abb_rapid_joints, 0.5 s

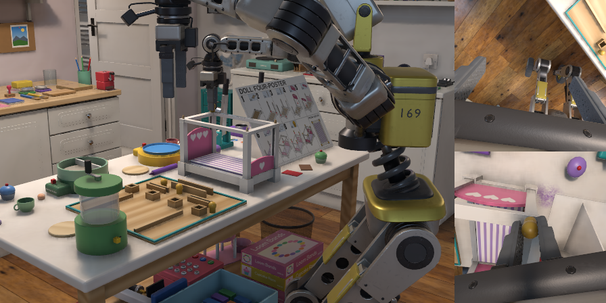R joints 105 68 -102 73 -85 93 15, 462 -490 208, 0 0 -100, -19 -98 0, 20. L joints 141 48 -117 88 -58 104 -144, 427 283 400, 0 0 -100, 0 -100 0, 110. Torso joints 337. Base. Camera 199 1369 580, 11 -96 -27, -99 -11 0
T_ROB_R: MoveAbsJ [105.0,68.4,-102.5,73.1,-85.1,93.1,15.1], vmax, fine, tool0;
T_ROB_R: g_MoveTo 19.5;
T_ROB_L: MoveAbsJ [140.6,47.9,-117.2,87.9,-58.3,103.8,-144.2], vmax, fine, tool0;
T_ROB_L: g_MoveTo 110.0;
Set_torso [337.4];
Set_base [0.0,0.0,0.0];

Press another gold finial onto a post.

T_ROB_R: MoveAbsJ [105.5,68.3,-102.2,73.3,-85.1,94.1,15.4], vmax, fine, tool0;
T_ROB_R: g_MoveTo 41.5;
Set_base [-0.1,0.0,0.0];
